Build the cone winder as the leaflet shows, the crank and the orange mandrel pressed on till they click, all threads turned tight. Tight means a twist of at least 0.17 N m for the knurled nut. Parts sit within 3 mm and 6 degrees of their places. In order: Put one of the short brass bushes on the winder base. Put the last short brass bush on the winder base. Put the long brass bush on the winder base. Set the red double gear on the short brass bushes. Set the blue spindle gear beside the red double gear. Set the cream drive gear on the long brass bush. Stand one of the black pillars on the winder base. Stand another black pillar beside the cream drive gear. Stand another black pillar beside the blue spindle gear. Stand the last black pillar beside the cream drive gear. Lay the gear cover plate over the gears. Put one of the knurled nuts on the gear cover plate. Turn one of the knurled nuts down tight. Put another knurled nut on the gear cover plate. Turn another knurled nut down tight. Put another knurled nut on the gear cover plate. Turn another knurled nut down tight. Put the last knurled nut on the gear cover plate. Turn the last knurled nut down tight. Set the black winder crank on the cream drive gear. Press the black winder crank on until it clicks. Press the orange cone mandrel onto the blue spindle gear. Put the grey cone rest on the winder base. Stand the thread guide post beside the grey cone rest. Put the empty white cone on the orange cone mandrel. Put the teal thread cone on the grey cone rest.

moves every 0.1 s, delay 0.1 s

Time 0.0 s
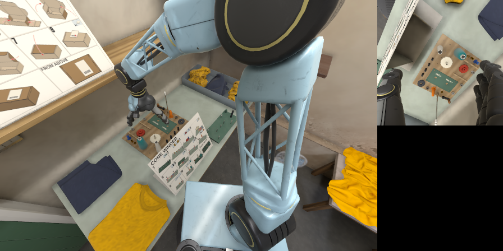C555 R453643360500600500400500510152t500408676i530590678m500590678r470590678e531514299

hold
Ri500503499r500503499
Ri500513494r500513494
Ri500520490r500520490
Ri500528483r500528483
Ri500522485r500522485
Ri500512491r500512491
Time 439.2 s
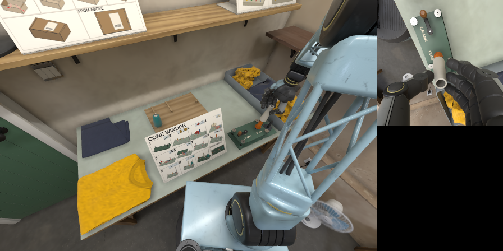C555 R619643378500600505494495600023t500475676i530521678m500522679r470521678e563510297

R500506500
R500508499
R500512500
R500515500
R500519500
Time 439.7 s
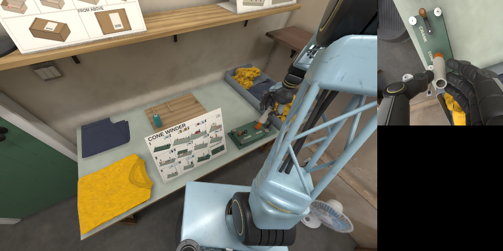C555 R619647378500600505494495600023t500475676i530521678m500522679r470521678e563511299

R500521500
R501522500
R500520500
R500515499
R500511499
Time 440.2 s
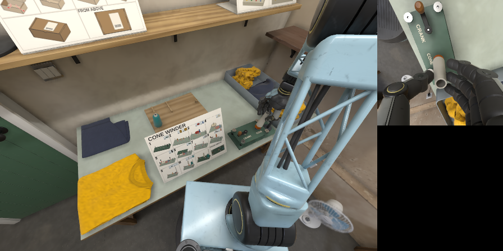C555 R619658378500600505494495600023t500475676i530521678m500522679r470521678e565514306

R500507500e499503506
R500504500e499502505
R499502500e500501502
Re501501501
hold
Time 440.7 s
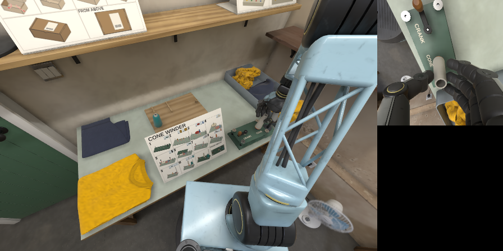C555 R619662378500600505494495600023t500475676i530521678m500522679r470521678e565515308

R500500500
Rt500501500m500498500
R500500500500500501500m500499500
Rt500499500m500501500
Ri500501500r500501500
Rt500498500i500502500m500501500r500502500
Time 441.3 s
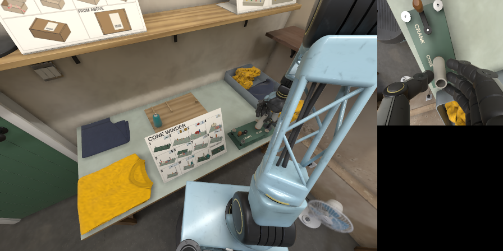C555 R619662378499600505494495600025t500475676i530521678m500523679r470521678e565515308

Rm500501500
Rt500497500i500504500m500503500r500504500
Rt500496500i500505500m500505500r500505500
hold
hold
R500499500
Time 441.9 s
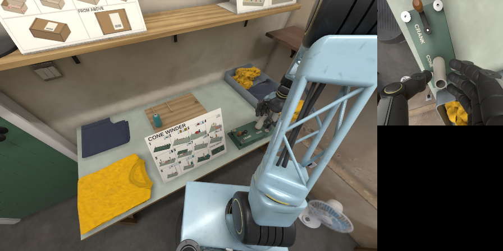C555 R619662378499600505494495600034t500471676i530527678m500527679r470527678e565515308

R500491500m500500499
R499483500i500501500m500501499r500501500
R494478502500498499500t500496500i500504500m500504500r500504500
R484479506500496499500t500493500i500508500m500508500r500508500
R468488511500494499500t500490500i500510500m500510500r500510500
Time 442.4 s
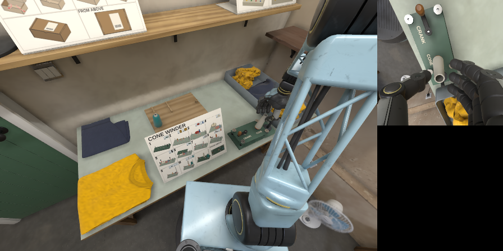C555 R617655379499600505492495600038t500468676i530529678m500530678r470529678e564513304

R454498515500491499500t500491500i500509500m500509500r500509500
R446504518500489498500i500506500
R445504519500489498500
R445504518500489499500e480502503
R445504518500489499500e480503504
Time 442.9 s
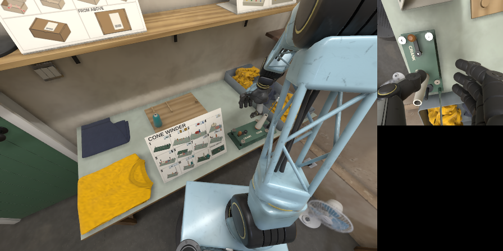C555 R593654387501600505475495597057t500459676i530540678m500539678r470539678e557512302

R445504518501489499500e481503505
R446504518501489499500
R446504518501489499500
R446504518501489498500
R445504516501489499500
